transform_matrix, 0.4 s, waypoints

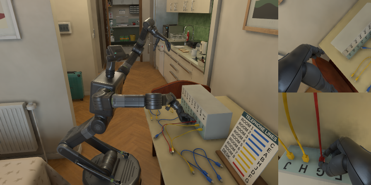R 649 -56 848, 92 -36 -11, -8 10 -99, 0, tips 17 39 123, 17 59 125, 7 45 63, -10 43 56, -22 42 51. L 401 300 1265, 0 0 -100, -100 0 0, 96, tips 15 12 123, 21 -106 124, 4 -106 125, -13 -107 122, -28 -104 102. Base. Camera 461 -1211 1557, -15 90 -40, 99 15 -2
right matrix: -0.373 -0.077 0.925 0.649 -0.925 0.101 -0.365 -0.056 -0.065 -0.992 -0.109 0.848; gripper: 0.000; thumb: 0.017 0.039 0.123; index: 0.017 0.059 0.125; middle: 0.007 0.045 0.063; ring: -0.010 0.043 0.056; little: -0.022 0.042 0.051
left matrix: 0.000 -1.000 -0.003 0.401 -1.000 0.000 -0.002 0.300 0.002 0.003 -1.000 1.265; gripper: 0.096; thumb: 0.015 0.012 0.123; index: 0.021 -0.106 0.124; middle: 0.004 -0.106 0.125; ring: -0.013 -0.107 0.122; little: -0.028 -0.104 0.102
base: 0.000 0.000 0.000

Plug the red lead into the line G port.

right matrix: -0.374 -0.076 0.924 0.645 -0.925 0.104 -0.366 -0.057 -0.068 -0.992 -0.110 0.848; gripper: 0.002; thumb: 0.018 0.036 0.123; index: 0.016 0.062 0.125; middle: 0.006 0.045 0.063; ring: -0.011 0.042 0.056; little: -0.021 0.041 0.052
left matrix: 0.000 -1.000 -0.001 0.399 -1.000 0.000 0.000 0.299 0.000 0.001 -1.000 1.266
base: 0.000 0.000 -0.001
